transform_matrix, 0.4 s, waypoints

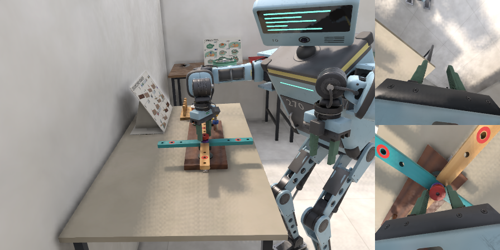R 527 -141 124, 0 0 -100, 94 35 0, 46. L 414 332 211, 0 1 -100, 0 100 1, 48. Base. Camera 1037 789 617, -39 -84 -38, -89 45 -7
right matrix: -0.350 0.937 -0.004 0.527 0.937 0.350 -0.001 -0.141 0.001 -0.004 -1.000 0.124; gripper: 0.046
left matrix: -1.000 0.003 0.000 0.414 0.003 1.000 0.006 0.332 0.000 0.006 -1.000 0.211; gripper: 0.048
base: 0.000 0.000 0.000

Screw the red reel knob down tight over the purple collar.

right matrix: -0.349 0.937 -0.004 0.527 0.937 0.349 -0.001 -0.141 0.001 -0.004 -1.000 0.124; gripper: 0.006
left matrix: -1.000 0.003 0.001 0.414 0.003 1.000 0.006 0.332 -0.001 0.006 -1.000 0.211
